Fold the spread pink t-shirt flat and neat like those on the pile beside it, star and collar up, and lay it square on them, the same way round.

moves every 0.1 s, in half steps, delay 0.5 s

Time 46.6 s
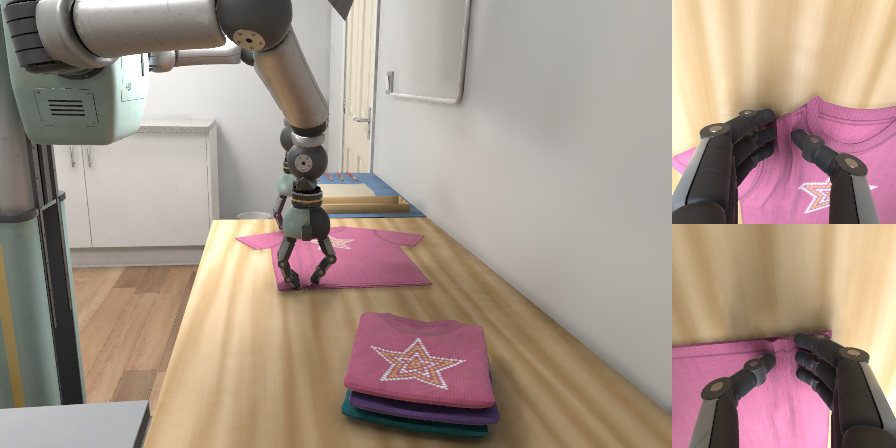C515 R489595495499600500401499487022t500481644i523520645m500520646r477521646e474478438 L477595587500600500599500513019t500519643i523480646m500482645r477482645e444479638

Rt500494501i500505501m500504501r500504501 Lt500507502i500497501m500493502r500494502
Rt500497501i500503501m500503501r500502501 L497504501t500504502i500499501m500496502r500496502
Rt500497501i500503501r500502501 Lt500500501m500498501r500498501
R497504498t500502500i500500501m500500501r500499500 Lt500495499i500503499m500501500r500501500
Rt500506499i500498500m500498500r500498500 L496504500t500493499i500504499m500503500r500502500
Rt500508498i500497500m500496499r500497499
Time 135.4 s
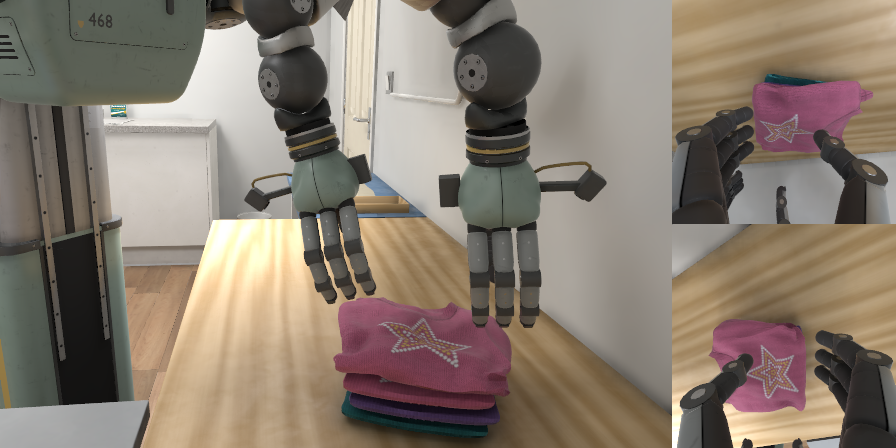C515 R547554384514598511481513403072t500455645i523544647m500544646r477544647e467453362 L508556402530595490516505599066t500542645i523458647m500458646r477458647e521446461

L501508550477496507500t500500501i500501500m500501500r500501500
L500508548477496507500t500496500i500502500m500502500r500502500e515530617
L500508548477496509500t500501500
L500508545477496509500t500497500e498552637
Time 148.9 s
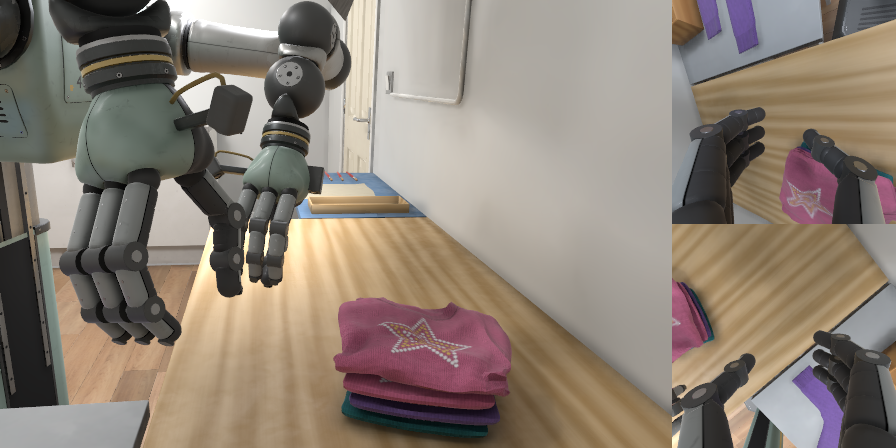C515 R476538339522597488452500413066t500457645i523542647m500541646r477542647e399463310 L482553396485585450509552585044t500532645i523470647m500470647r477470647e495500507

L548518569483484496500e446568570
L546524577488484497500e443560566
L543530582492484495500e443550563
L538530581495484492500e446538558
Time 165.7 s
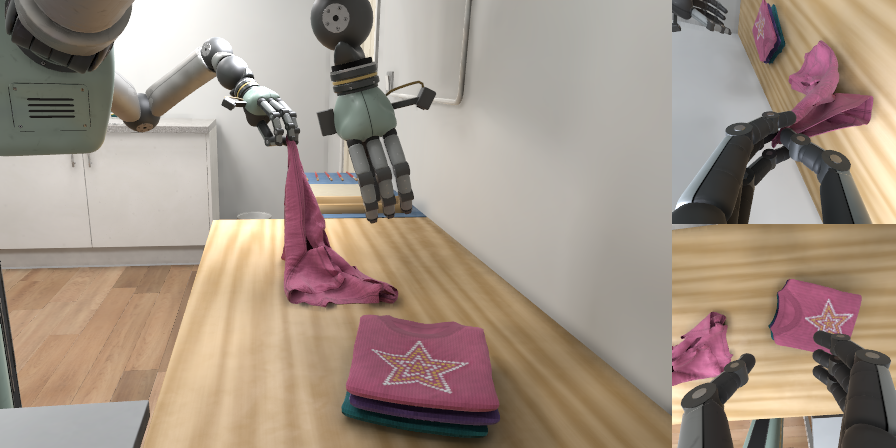C515 R519538431525597504517500401066t500457645i523542647m500541647r477542647e477464359 L473531539561557445458582538000t500504643i523504643m500486649r477504643e368523600

hold
hold
hold
hold
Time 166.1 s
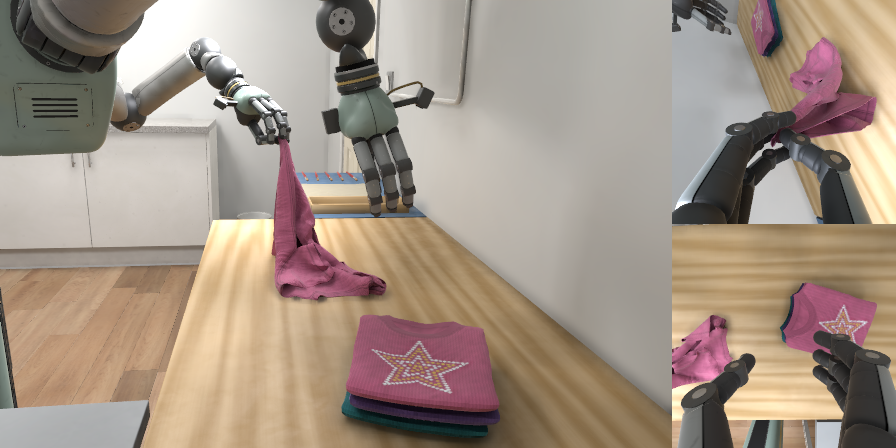C515 R519538433525597505519500402066t500457645i523542647m500541647r477542647e479464361 L471531540562557446457582538000t500504643i523504643m500486649r477504643e365523600

hold
hold
hold
L485506497500506500500
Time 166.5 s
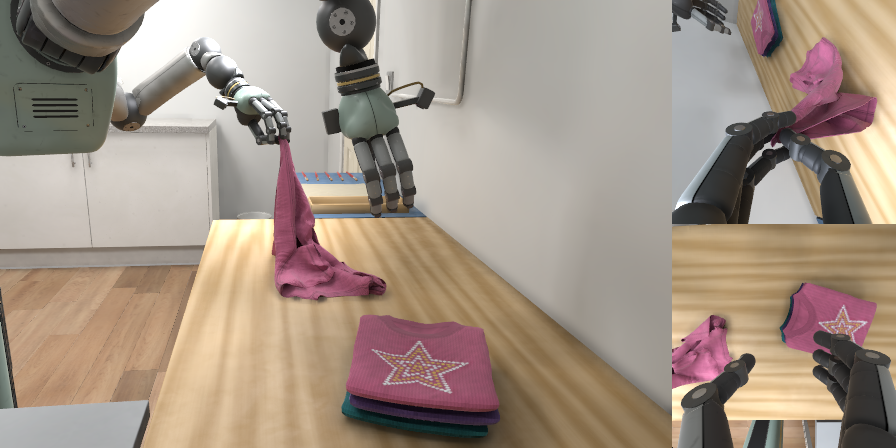C515 R519538433525597505519500402066t500457645i523542647m500541647r477542647e479464361 L471531540562557446457582538000t500504643i523504643m500486649r477504643e365523600

L473514494500510500500
L468518494500512500500
L469518497502512501500
L470518495502514501500
L470518495502514501500
L470518495502512501500
L470518495500512500500
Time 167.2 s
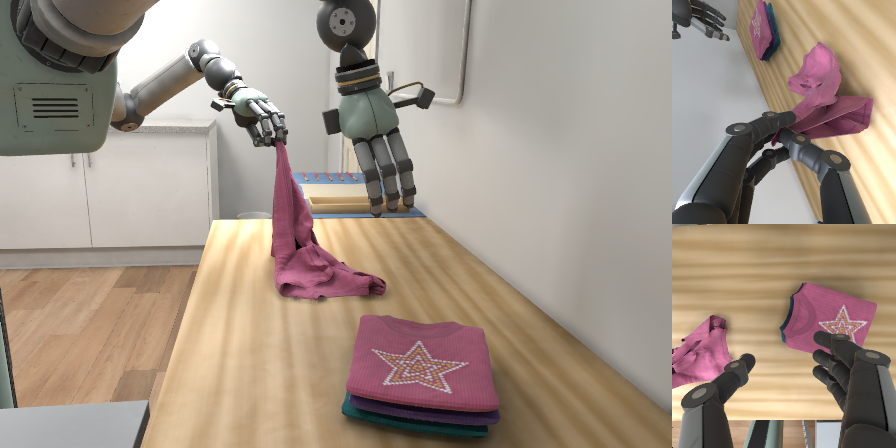C515 R519538433525597505519500402066t500457645i523542647m500541647r477542647e479464361 L468533539559557443459582540000t500504643i523504643m500486649r477504643e362523600

L470518495500514500500
L468518494502514501500e482488505
L470516495502512501500e479476510
L470516495502512501500e480482509
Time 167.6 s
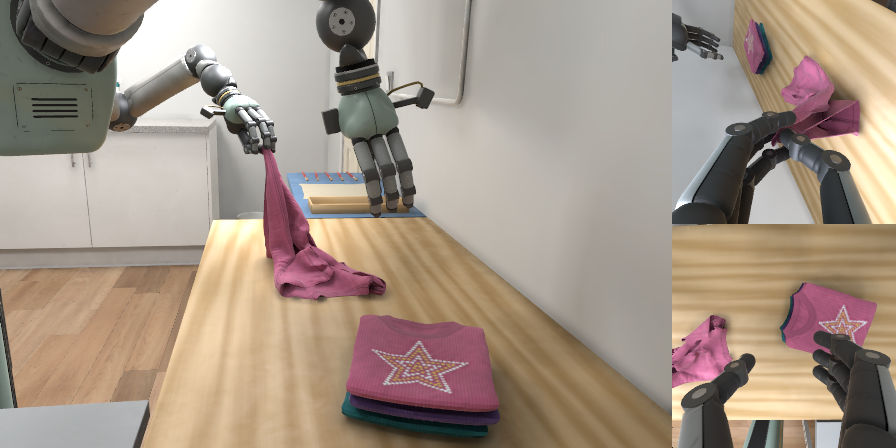C515 R519538433525597505519500402066t500457645i523542647m500541647r477542647e479464361 L461537538553559438462581545000t500504643i523504643m500486649r477504643e357523600

L468516494500512500500
L467516493500510500500
L464516493502510501500
L464516493502510501500
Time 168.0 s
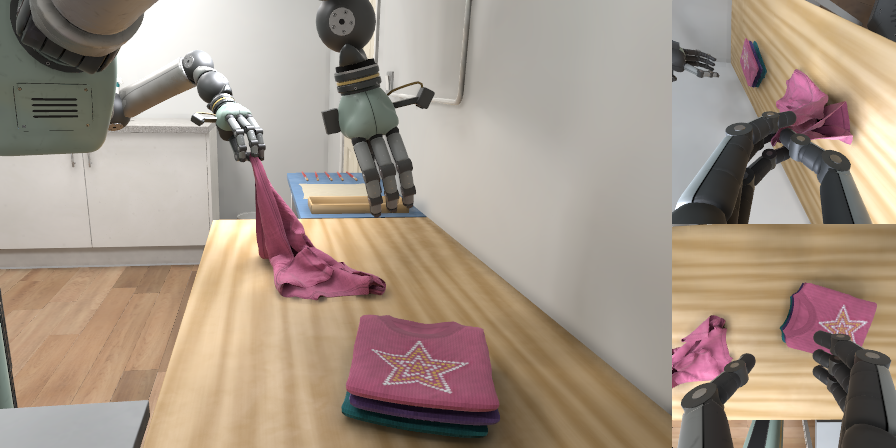C515 R519538433525597505519500402066t500457645i523542647m500541647r477542647e479464361 L455542537546559434467581549000t500504643i523504643m500486649r477504643e353521601

L466516495500510500500
L466516495500510500500
L464516493502510501500
L464516493502510501500
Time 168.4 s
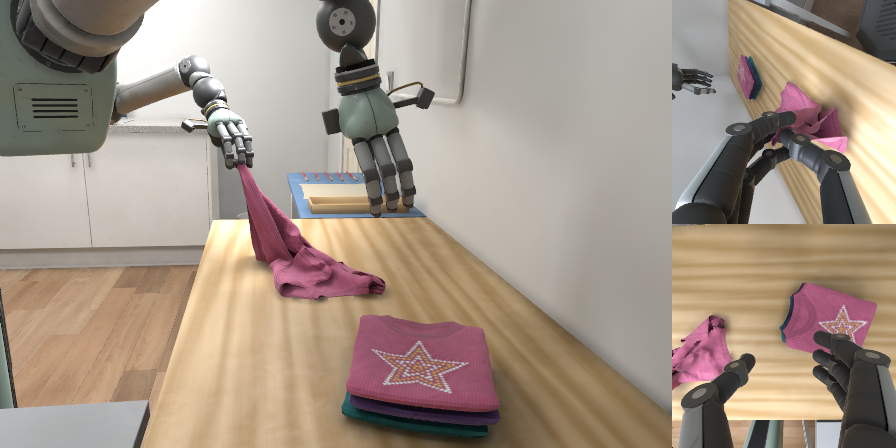C515 R519538433525597505519500402066t500457645i523542647m500541646r477542647e479464361 L448545536541560431470580552000t500504643i523504643m500486649r477504643e348519602

L464516493500510500500
L466516495499510502500
L466516495501508503500
L466516495502508501500
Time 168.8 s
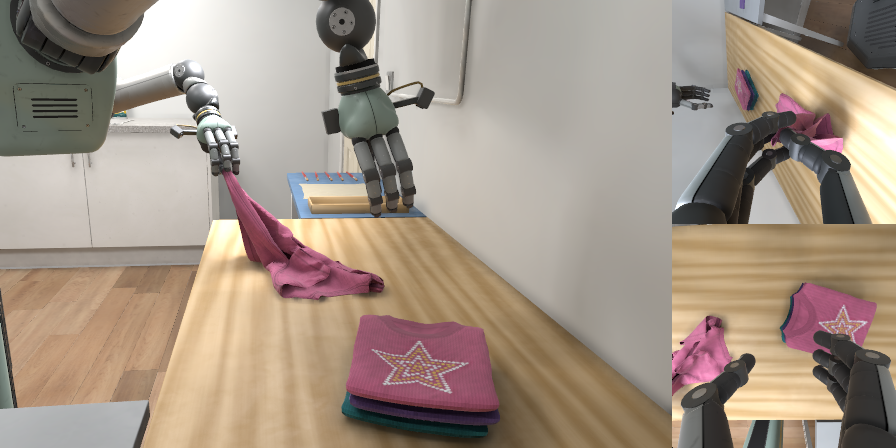C515 R519538433525597505519500402066t500457645i523542647m500541647r477542647e479464361 L441549535535560428474580554000t500504643i523504643m500486649r477504643e343518602

L464516493500510500500
L464516493500510500500
L466516495502510501500
L468514494502510501500
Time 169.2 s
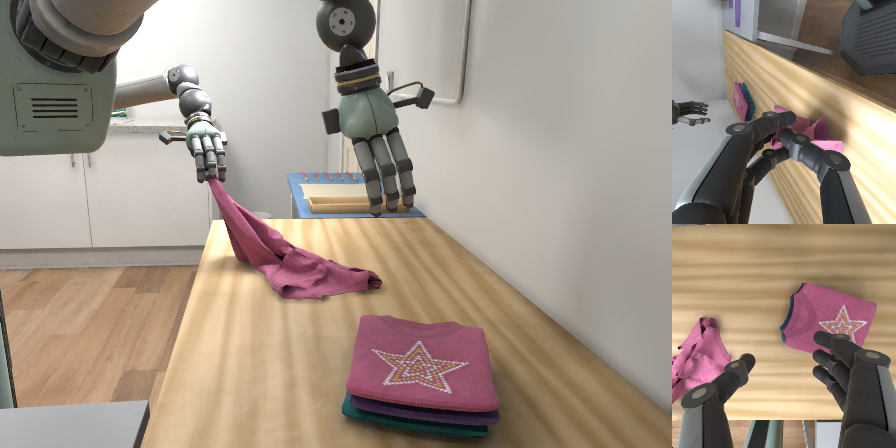C515 R519538433525597505519500402066t500457645i523542647m500541647r477542647e479464361 L434553533529561426477580556000t500504643i523504643m500486649r477504643e339516601

L479508496
hold
hold
hold
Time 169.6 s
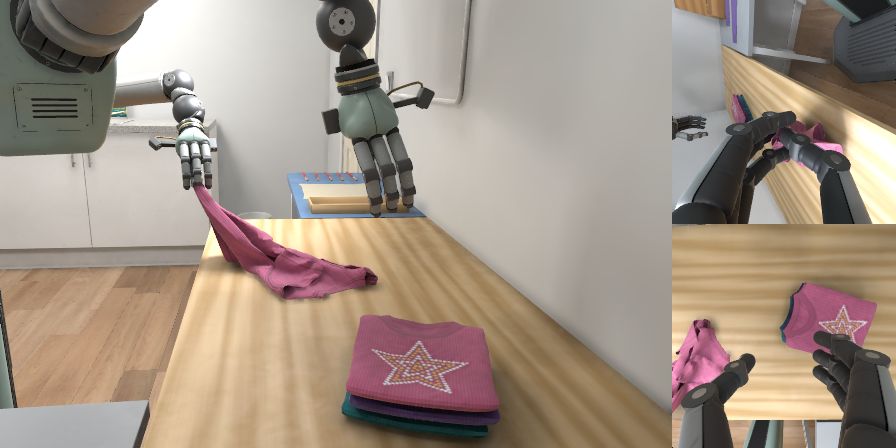C515 R519538433525597505519500402066t500457645i523542647m500541647r477542647e479464361 L426557532524561425481579558000t500504643i523504643m500486649r477504643e335514601

hold
hold
hold
hold
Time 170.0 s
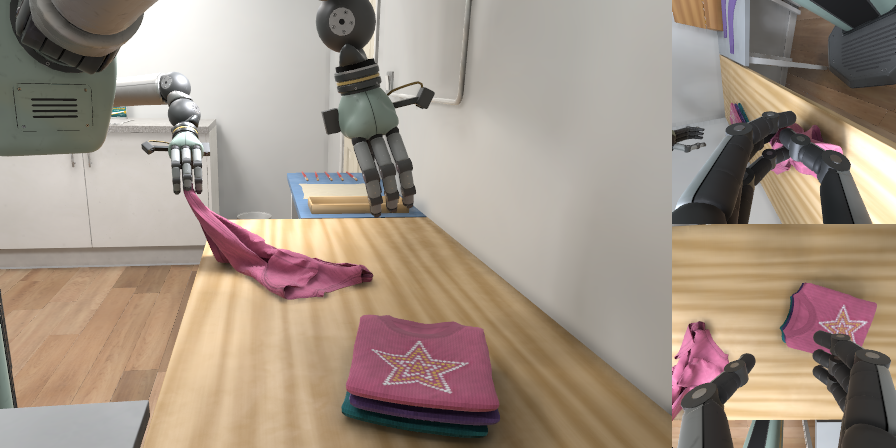C515 R519538433525597505519500402066t500457645i523542647m500541646r477542647e479464361 L423558532521562424483579559000t500504642i523504643m500486649r477504643e334514601

hold
R482512531499496502500t500502500i500499500m500499500r500499500e520478527
R467528562498492503500t500505500i500497500m500497500r500497500e537454557
R462534578497492505500t500501500i500499500m500499500r500499500e545446571
R462532578498492503500t500505500i500497500m500497500r500497500
R461530575500490504500t500501500i500498500m500499500r500498500e545478579
R461530572500490504500m500498500e543488582
R462532571500492504500e538486589
R461534575498492506500t500501500i500498500r500498500e538494593
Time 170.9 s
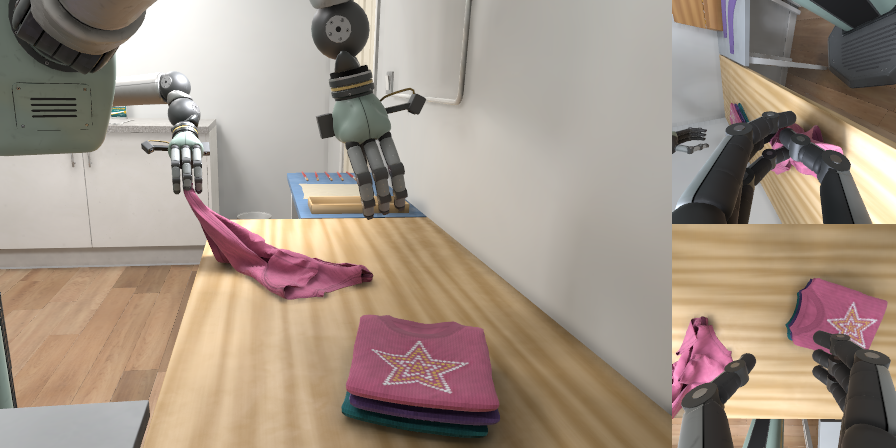C515 R515543442523597504522499403063t500459645i523540647m500540647r477540647e486456372 L423558531521562424483579559000t500504642i523504643m500486649r477504643e334514601

R463532576498490506500t500503500m500499500
R462532573500490504500t500501500m500499500
R462532573500492504500t500502500m500498500
R462532573500492504500t500506500i500497500m500496500r500497500
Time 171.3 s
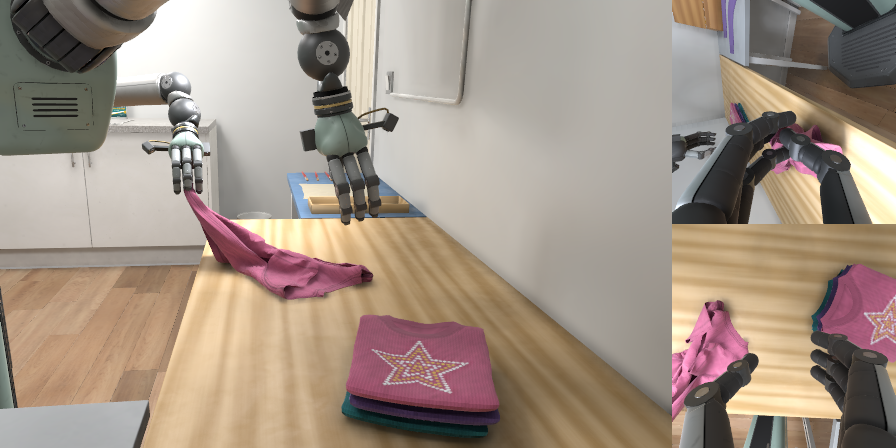C515 R507550459520598504529498404060t500461645i523539647m500538647r477539647e495451391 L423559532521562424483579559000t500504642i523504643m500486649r477504643e334514601

R462532573500490504500t500501500i500499500m500499500r500499500
R462532573500490504500t500504500i500497500m500498500r500497500
R462532573500492504500t500499500i500499500r500499500e500514593
R464532572500492504500t500500499i500498500m500498500r500498500
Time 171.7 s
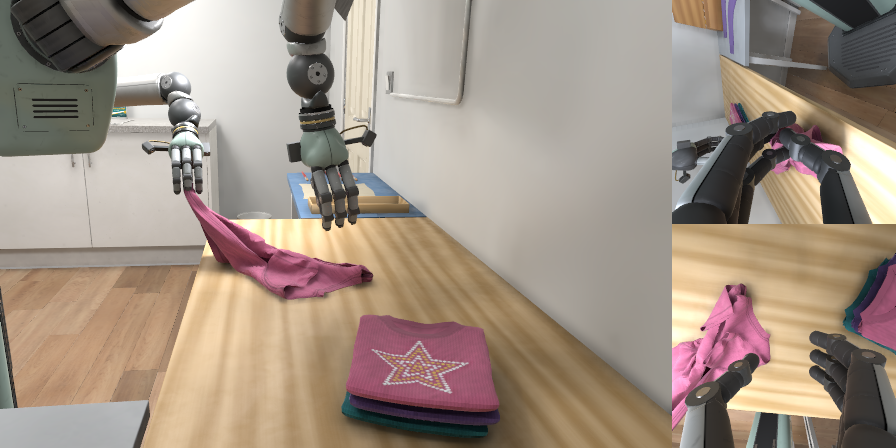C515 R498558477515599503536498407057t500462645i523537647m500537647r477537647e501452412 L423558532521562424483579559000t500504642i523504643m500486649r477504643e334514601

R465528566498492503500t500499500
R465522558498492503500t500501500i500498500r500498500
R466520557500494504500t500503500m500499500
R466520557500494504500t500507499i500497499m500497499r500497499
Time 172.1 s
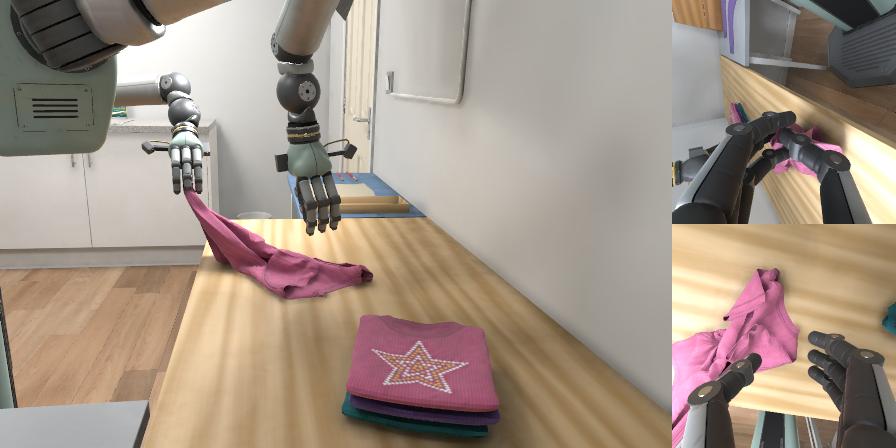C515 R491565492512599503541498409052t500465645i523535647m500535647r477535647e503455433 L423558532521562424483579559000t500504642i523504643m500486649r477504643e334514601

R469518556501494503500t500501500i500499500m500499500r500499500
R469518556501492503500t500504500i500497500m500497500r500497500
R467520555500492504500t500499500i500499500m500499500r500499500
R467520555498494503500t500502500
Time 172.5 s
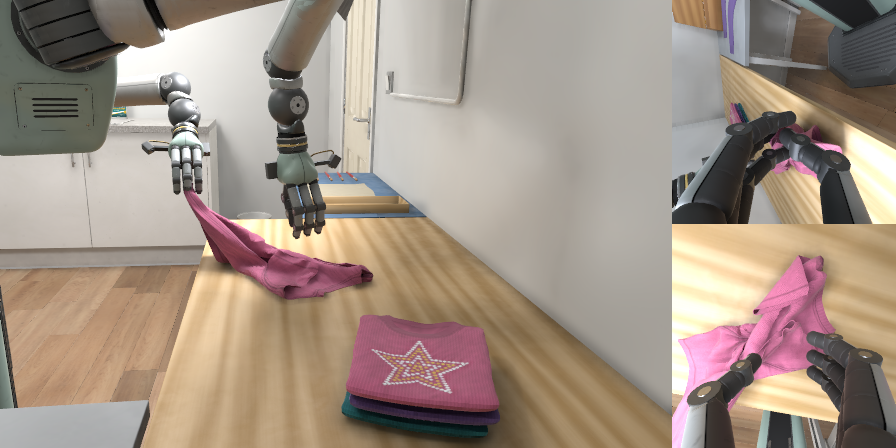C515 R483571508508600502547498412050t500466645i523533647m500534647r477533647e501459449 L423558532521562424483579559000t500504642i523504643m500486649r477504643e334513601

R469518556499494502500t500499500i500499500m500499500r500499500
R467518555501494503500t500501500i500498500e469520556
R468520553500494504500t500501500i500499500e465518554
R469520556500492504500t500505499i500498500m500498500r500498500
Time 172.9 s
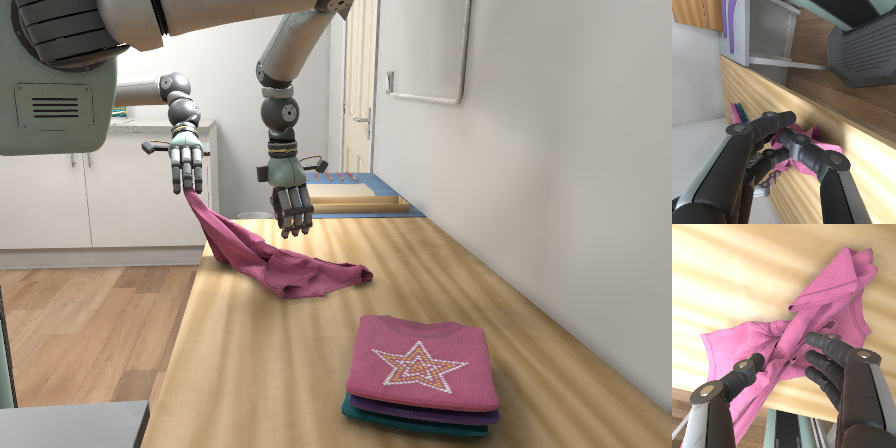C515 R476576521505600501552498415044t500469645i523531647m500531646r477531647e496464463 L423558532521562424483579559000t500504642i523504643m500486649r477504643e334513601

R469520556499492502500t500501500i500498500m500497500r500498500
R469516552499494502500t500504500i500497500m500498500r500498500
R481510530t500499501i500499500r500499500
R495502508502500501500
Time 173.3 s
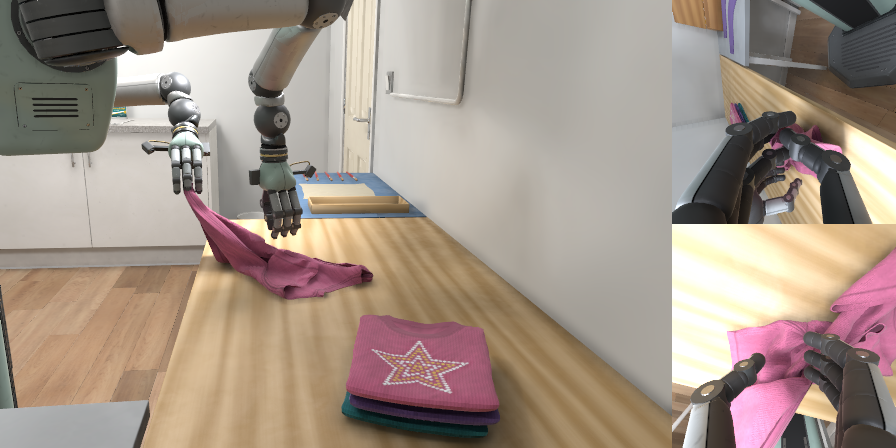C515 R469581534503600500556498417043t500469645i523530646m500530646r477530646e489469475 L423559532521562424483579559000t500504642i523504643m500486649r477504643e334513601

R500498496502500501500
R500498496
hold
hold
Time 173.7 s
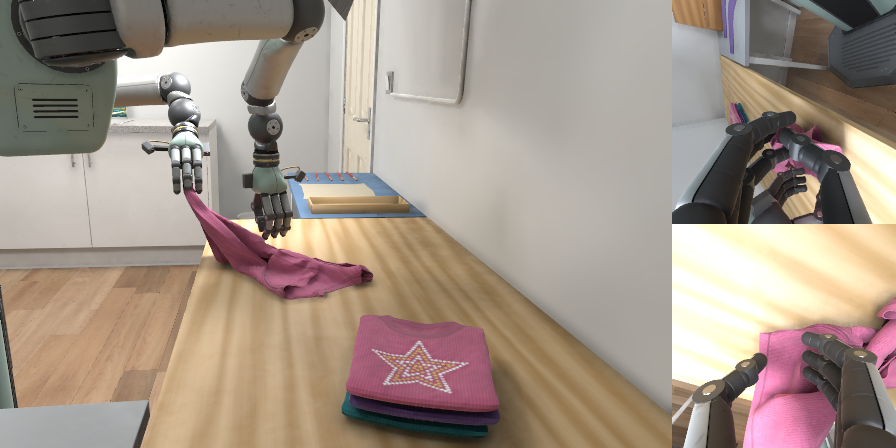C515 R463584544501600498559498420038t500472644i523528646m500528646r477528646e482473485 L423558532521562424483579559000t500504642i523504643m500486649r477504643e334514601

hold
R500508493t500498500i500502500m500501500r500501500
R499520490500498500500
R500524488t500497500i500503500m500502500r500502500
